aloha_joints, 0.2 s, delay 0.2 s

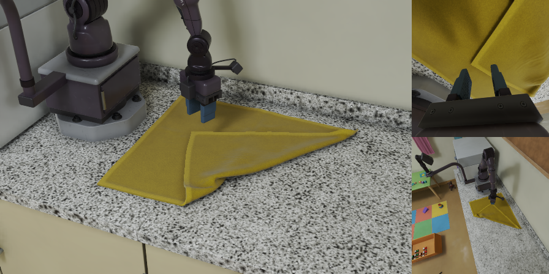R joints 4 35 6 132 -14 13 -50, 289 5 77, 0 0 -100, 90 -44 0, 41. Camera 735 -1014 750, -33 76 -56, 92 39 -1
[0.077, 0.612, 0.100, 2.303, -0.239, 0.232, -0.876, 0.44]

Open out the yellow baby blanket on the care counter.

[0.065, 0.674, 0.059, 2.339, -0.249, 0.134, -0.858, 0.44]
